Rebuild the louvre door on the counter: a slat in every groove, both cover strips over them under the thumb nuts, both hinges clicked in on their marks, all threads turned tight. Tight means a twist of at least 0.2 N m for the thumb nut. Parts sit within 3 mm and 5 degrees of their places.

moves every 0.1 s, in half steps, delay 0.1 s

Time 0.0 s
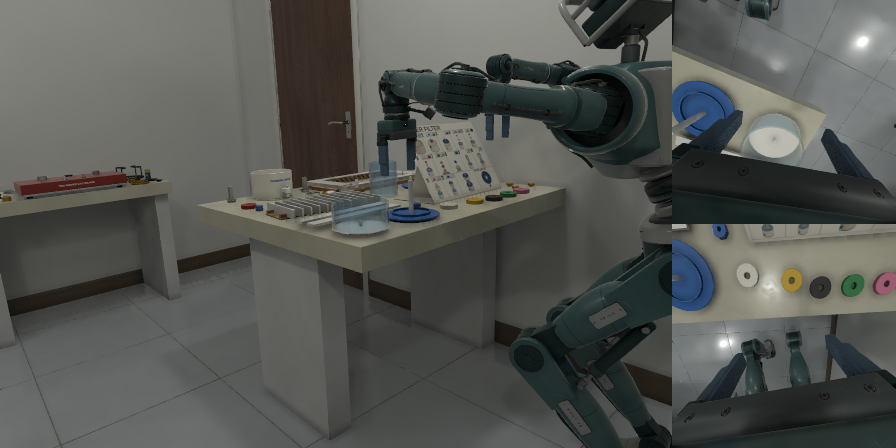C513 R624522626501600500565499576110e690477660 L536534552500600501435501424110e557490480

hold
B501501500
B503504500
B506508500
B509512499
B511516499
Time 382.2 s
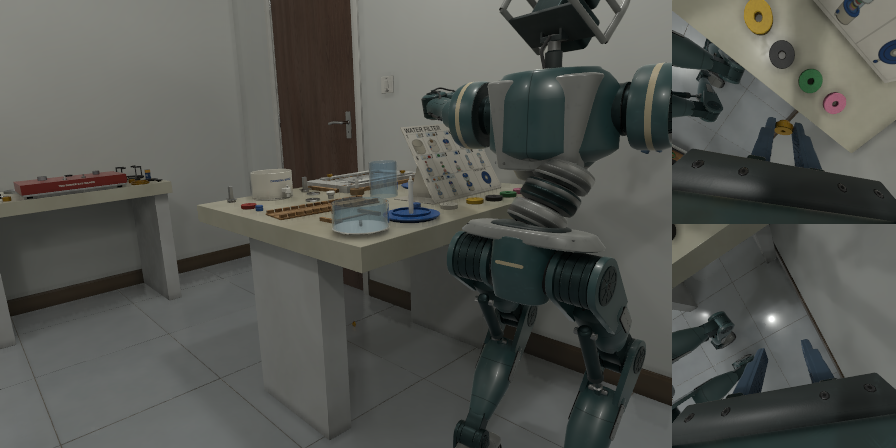C513 R729537598488596526592501539048e748489510 L658536651501600500541499591024e584493663

B447490453
B443490449
B439489446
B435489444
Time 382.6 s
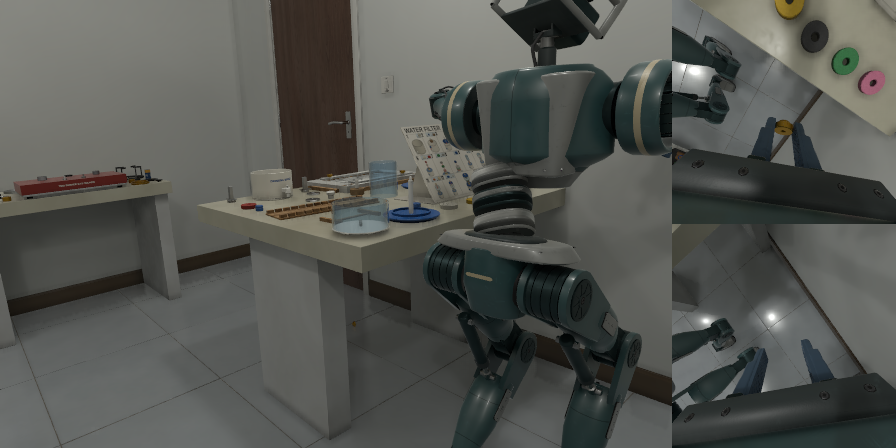C513 R723537565492596527596501527048e730489475 L659536627501600500553499585024e588493649

B432488441
B430488438
B428487436
B426487436
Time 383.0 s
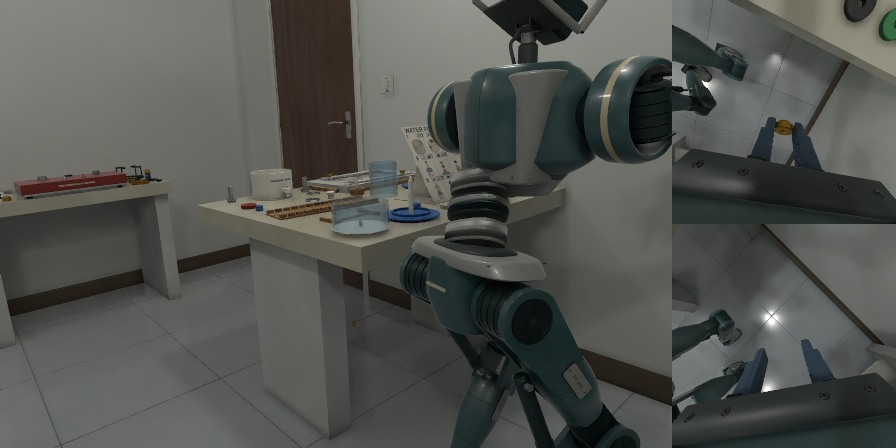C513 R709537525497596529600501510048e700489435 L657536597501600500567499574024e590493630

B425487435
B425488434
B426488435
B426487436
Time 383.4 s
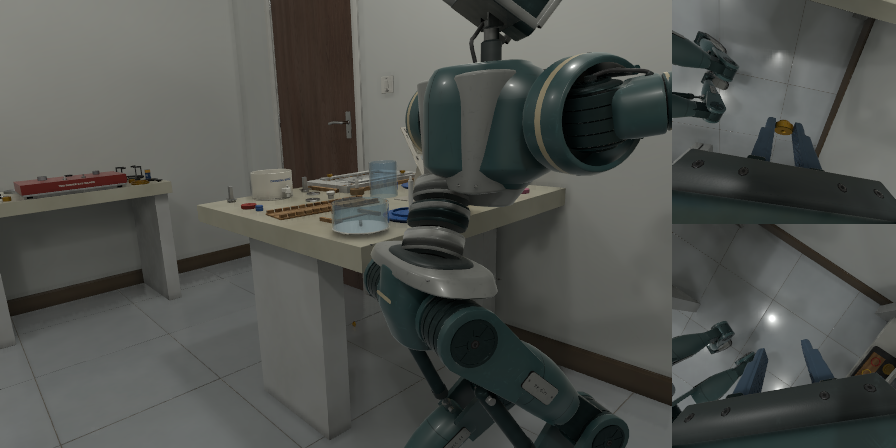C513 R686537484502596529600501491048e660489397 L648536564501600500580499560024e589493610

B428487437
B430488439
B433489441
B436489444
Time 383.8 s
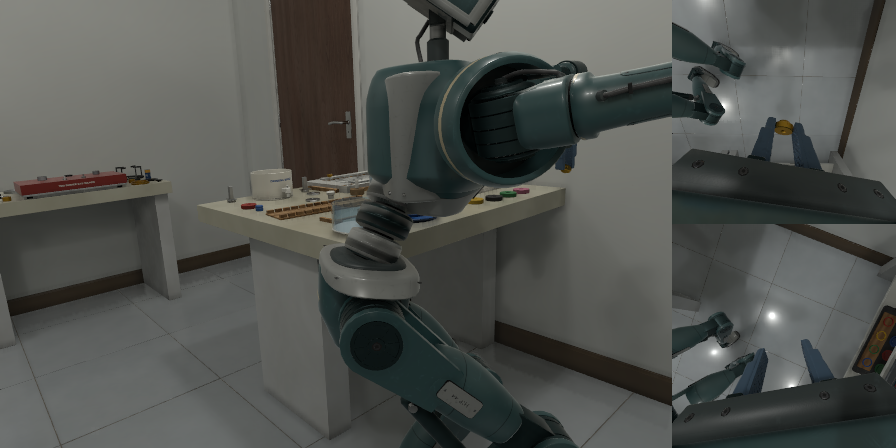C513 R656537448507596528596501472048e615489368 L634536534501600500589499545024e584493590

B440489447
B444489451
B449490455
B454491460
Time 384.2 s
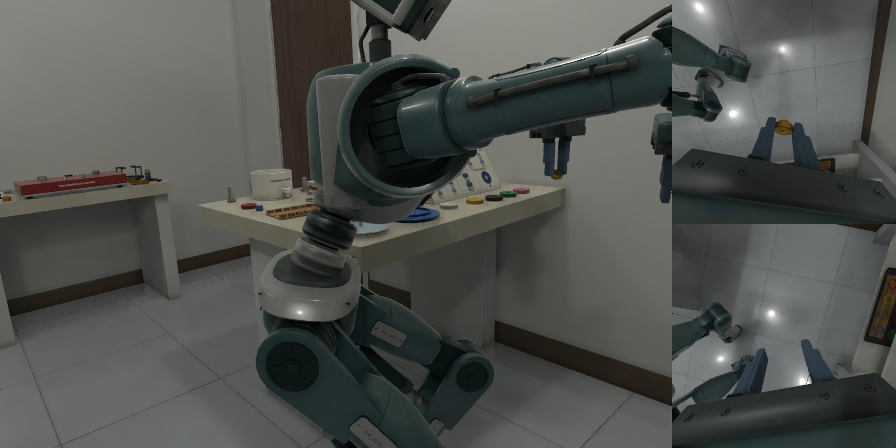C513 R626537423512596526591501458048e573489350 L618536512501600500595499530024e577493575

B459492464
B465493469
B471494474
B477495480
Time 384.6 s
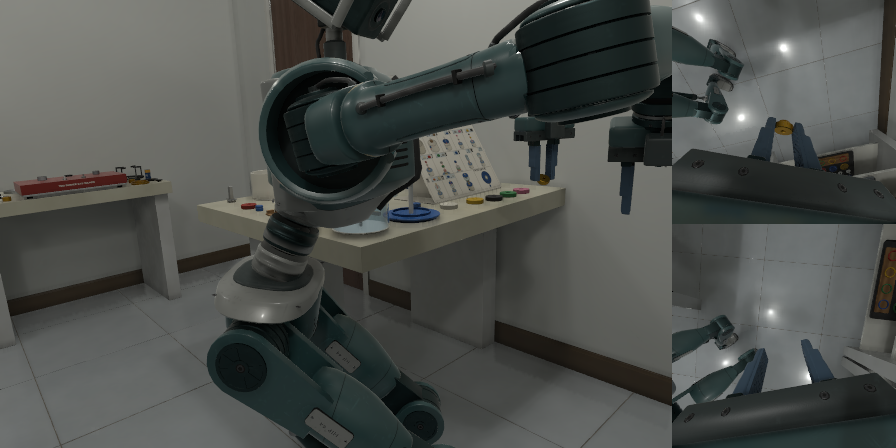C513 R603537409514596525586501448048e543489342 L605536498501600500598499520024e571493565

B483496485
B490498491
hold
hold
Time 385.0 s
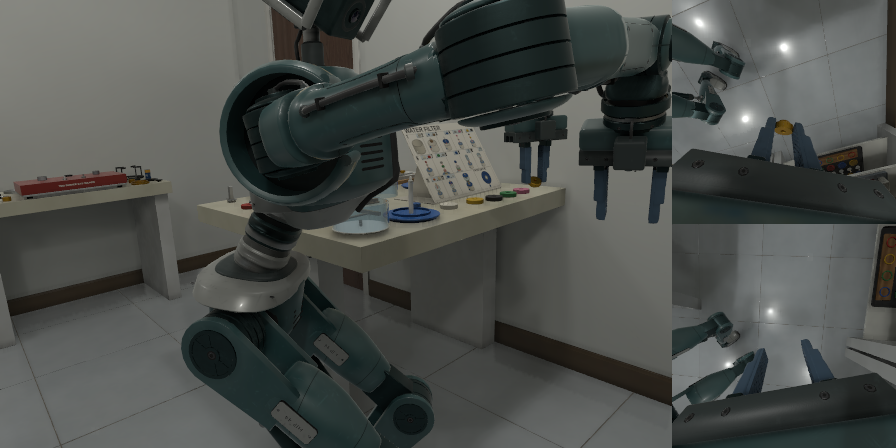C513 R593537404516596524583501444048e530489340 L599536492501600500599499515024e568493561

hold
hold
hold
B499500500
B497502499
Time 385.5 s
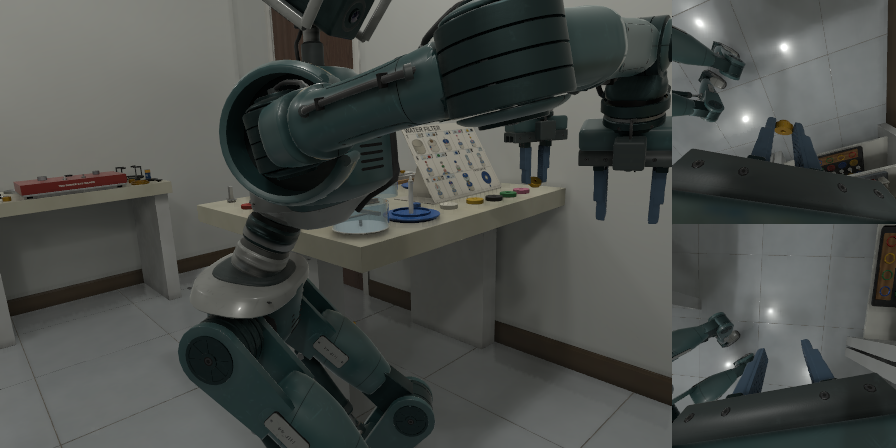C513 R593537404515596524583501444048e530489340 L599536492501600499599499515024e568493561

B494504499
B490505498
B486507498
B483508497
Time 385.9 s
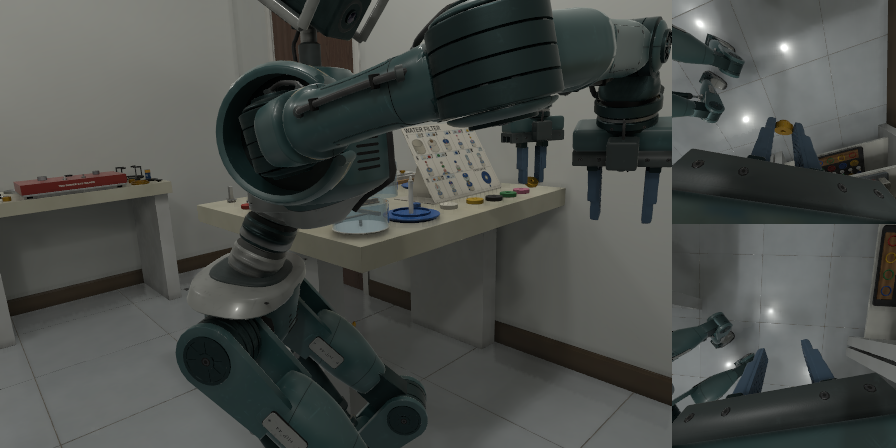C513 R591537405515596524583501444048e527489341 L597536494501600499599499515024e567493562

B480510496
B477512495
B474514495
B470515495
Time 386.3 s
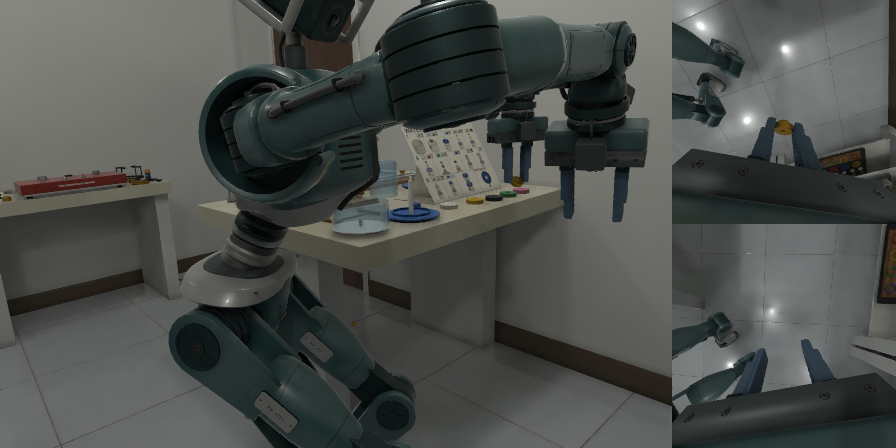C513 R582537410516596524582501443048e516489349 L589536499501600500599499514024e559493569

B467517494
B465518493
B462520492
B459521492
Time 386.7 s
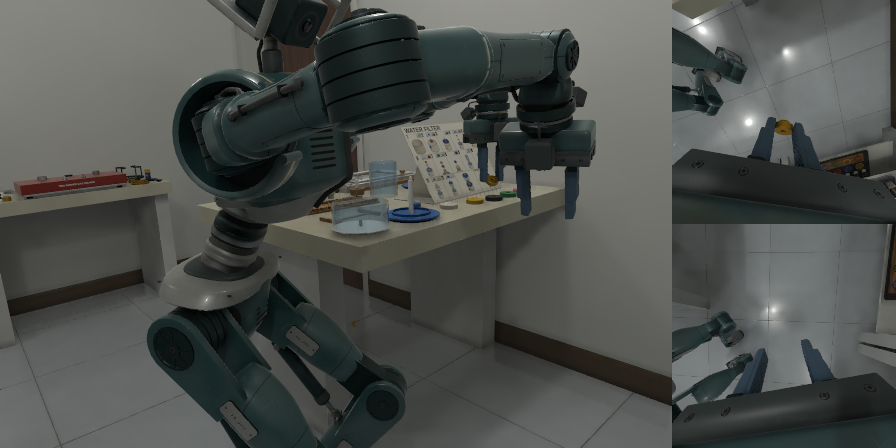C513 R571537418516596524581501442048e506489356 L579536506501600499599499512024e551493575

B456523492
B454524492
B452526491
B449527490
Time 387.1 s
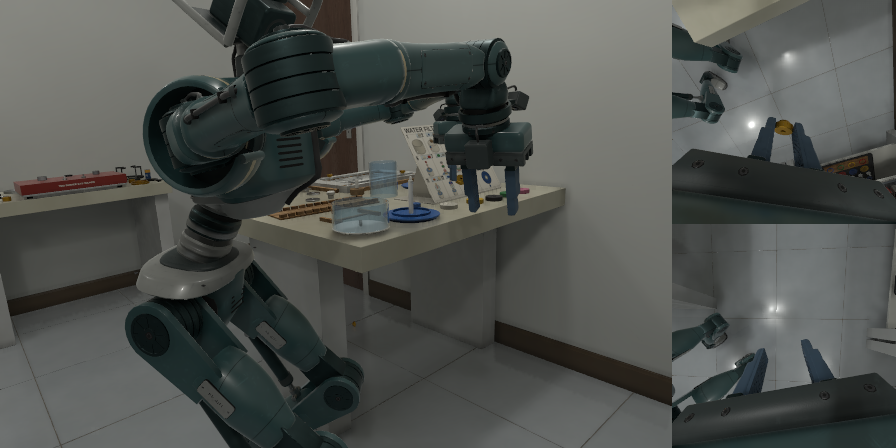C513 R554537429517596523580501440048e488489368 L565536517501600499600499510024e538493587

B447528490
B444529489
B443530489
B441531489
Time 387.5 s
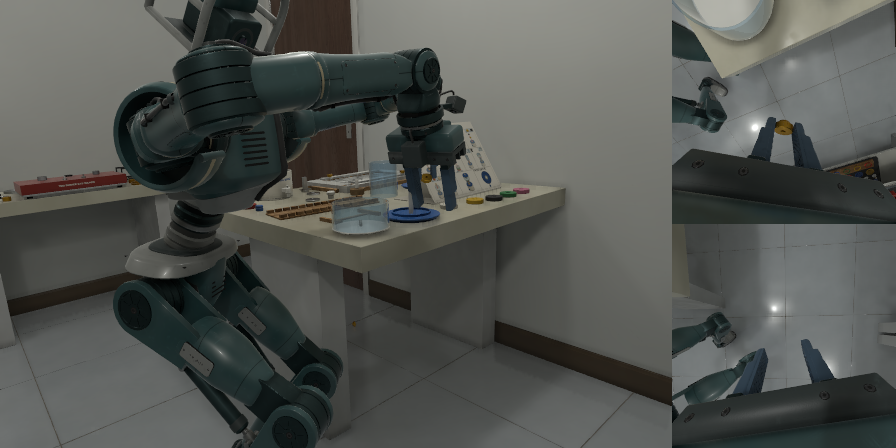C513 R534537443517596523578501437048e466489384 L548536531501600499600499507024e523493601

B439532489
B437533488
B436533487
B435534487
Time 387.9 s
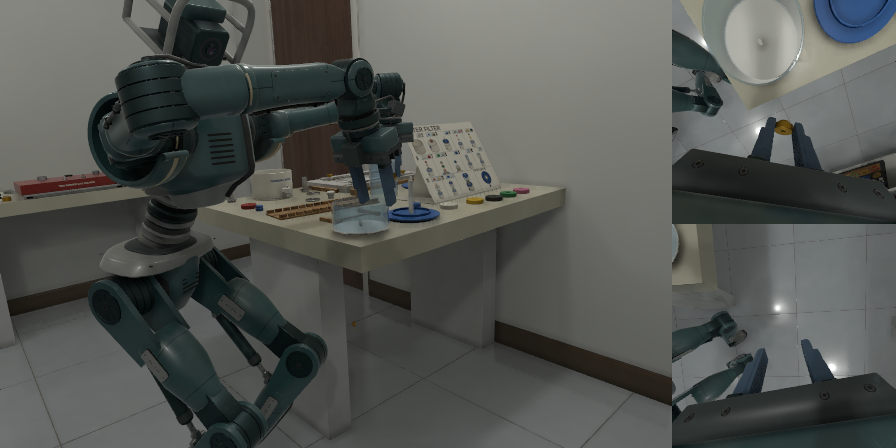C513 R512537460518596522576501435048e442489404 L528536547501600499600499503024e506493618

B434535487
B433536487
B432536487
B430536487
